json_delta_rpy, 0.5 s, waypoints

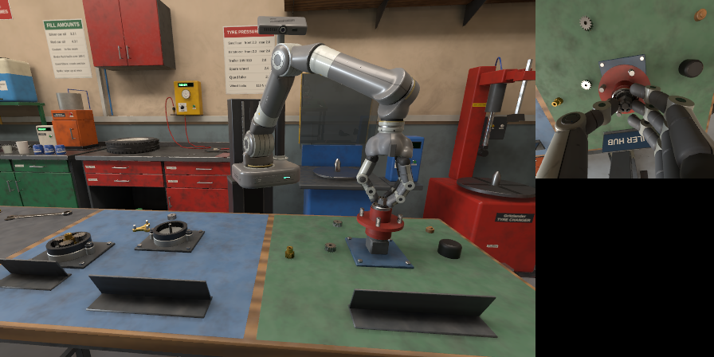R 642 163 1031, 0 0 -100, 61 79 0, 20, tips 0 -22 175, 30 17 177, 0 21 178, -30 17 177. Base. Camera 1141 -370 1261, -90 34 -26, 36 93 -1

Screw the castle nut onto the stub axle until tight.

{"arm": {"position": {"x": -1.2, "y": 2.6, "z": 0.0}, "rotation": {"roll": 0.0, "pitch": 0.0, "yaw": -59.4}, "grip": 0.04, "thumb": {"thumb_x": 0.0, "thumb_y": 3.9, "thumb_z": -1.4}, "index": {"index_x": 0.0, "index_y": 0.7, "index_z": 0.0}, "middle": {"middle_x": 0.0, "middle_y": -6.4, "middle_z": -1.8}, "ring": {"ring_x": 0.0, "ring_y": -0.1, "ring_z": 0.1}}, "base": {"forward": 0.1, "left": 0.0, "turn_left": 0.0}}
